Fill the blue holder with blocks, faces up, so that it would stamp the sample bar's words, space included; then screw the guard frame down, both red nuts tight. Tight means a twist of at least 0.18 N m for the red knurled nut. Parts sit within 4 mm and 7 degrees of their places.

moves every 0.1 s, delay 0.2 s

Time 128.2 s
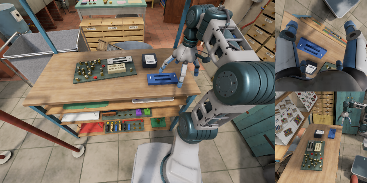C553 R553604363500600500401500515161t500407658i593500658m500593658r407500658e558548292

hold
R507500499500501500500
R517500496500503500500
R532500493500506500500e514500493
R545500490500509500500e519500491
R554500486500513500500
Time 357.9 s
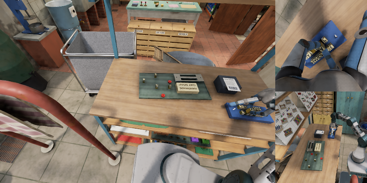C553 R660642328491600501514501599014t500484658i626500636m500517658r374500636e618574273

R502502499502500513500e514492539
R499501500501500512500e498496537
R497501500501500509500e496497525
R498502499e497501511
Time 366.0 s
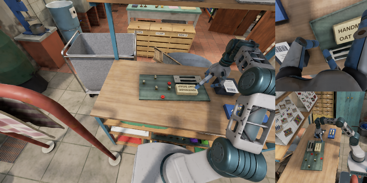C553 R617641380500600499455501589024t500478657i624500638m500521657r376500638e596568312

R465503543500488499500
R473506533500491499500
R483511520501494500500e492516517
R493514509501497500500e498511506
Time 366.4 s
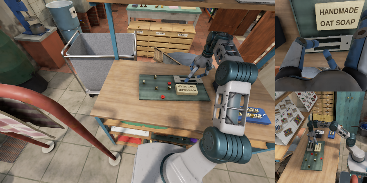C553 R601642400500600499435501576024t500478657i624500638m500521657r376500638e588576330

R500510502501499500500
hold
hold
hold
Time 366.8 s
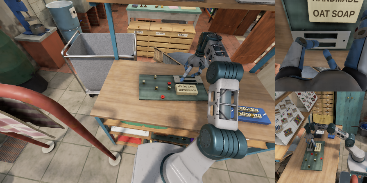C553 R596647406500600500431500572024t500478657i624500638m500521657r376500638e585580335

Rm500501500
Rt500490504i496500504m500511504r504500504
Rt500467507i486500511m500534507r514500511
Rt500446503i476500516m500556503r524500516
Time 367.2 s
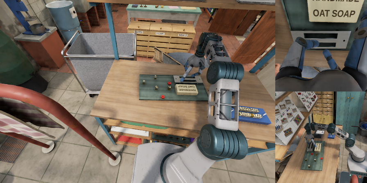C553 R596647406500600500431500572024t500478657i624500638m500521657r376500638e585580335

Rt500444496i474500515m500559496r526500515
Rt500462493m500542493
hold
Rt500494498i496500502r504500502
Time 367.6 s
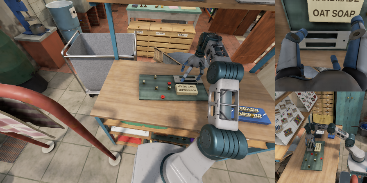C553 R596647406500600500431500572128t500425662i603500653m500572663r397500653e585580335

hold
R500501500t500505500i492500501m500495500r508500501e499506500
R500505500t500513500i487500500m500488500r513500500
R500510499t500512500i488500500m500488500
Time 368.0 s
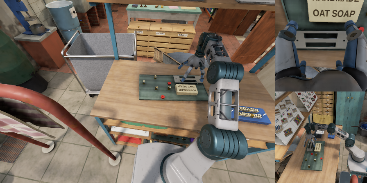C553 R596647406500600500431500572161t500407657i594500657m500593658r406500657e585580335

R501513498t500511500i489500500m500489500r511500500
R502514498t500511500i489500500m500489500r511500500
R501513499t500505500i496500500m500491500r505500500
R500512500t500504500i496500500m500497500r504500500
